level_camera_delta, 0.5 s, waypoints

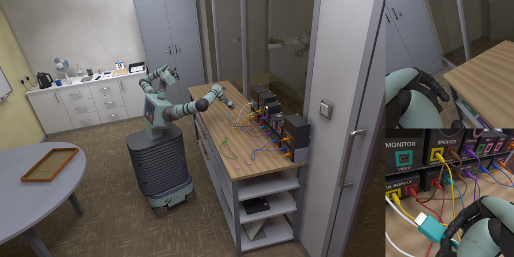R 199 865 1777, 23 90 37, 60 17 -78, 0, tips 15 31 91, 16 43 92, 5 38 53. L -242 770 2410, 52 85 -1, -1 0 -100, 19, tips 14 -17 90, 14 -61 92, 5 -36 62. Base. Camera 1013, -7 49 87, 99 13 0

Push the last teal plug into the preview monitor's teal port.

R557496488503537504500t503520487i504482485m500500500 L500500500500500500499t500500500i500499500m500500500 B500500500
